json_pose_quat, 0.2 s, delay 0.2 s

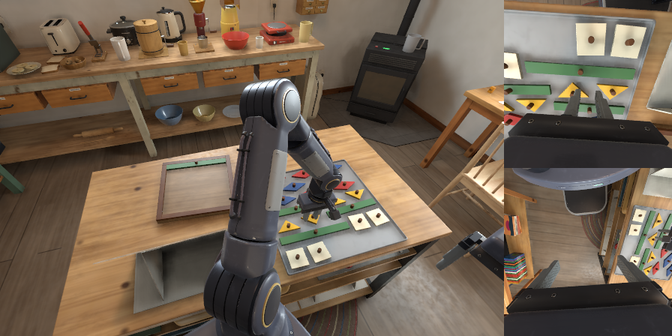R 377 2 398, 0 0 -100, 0 100 0, 110. L 406 378 86, 0 3 -100, -97 25 1, 27. Base. Head 62 46. Camera 11 71 803, 33 61 -72, 88 -47 0
{"right": {"position": [0.377, 0.002, 0.398], "rotation": [0.001, 0.000, -1.000, 0.000], "gripper": 0.110}, "left": {"position": [0.406, 0.378, 0.086], "rotation": [0.010, -0.613, 0.790, 0.011], "gripper": 0.027}, "base": [0.000, 0.000, 0.000], "head": [1.077, 0.802]}

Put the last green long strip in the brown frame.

{"left": {"position": [0.422, 0.346, 0.058], "rotation": [-0.001, -0.621, 0.784, 0.001]}}
